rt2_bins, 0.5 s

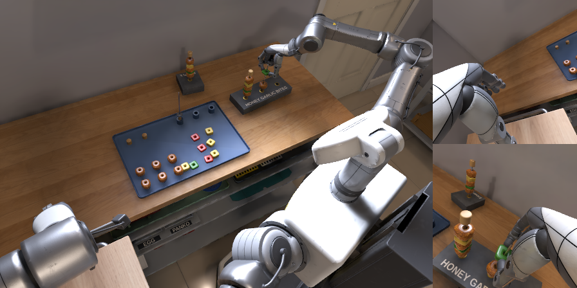R 565 -369 137, 2 25 -97, 100 -6 0, 13, tips 16 30 122, 18 71 123, 7 48 72, -11 45 64. L 359 504 324, 0 0 -100, -100 0 0, 104, tips 9 10 133, 25 -112 135, 6 -113 135, -11 -113 131. Camera 33 485 967, 39 -45 -80, -69 -72 6

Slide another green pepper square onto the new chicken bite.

0 129 128 91 139 128 128 255 128 127 128 128 128 128 128 128 128 128 128 128 128 128 128 128 128 128 0 128 128 128 128 128 128 128 128 128 128 128 128
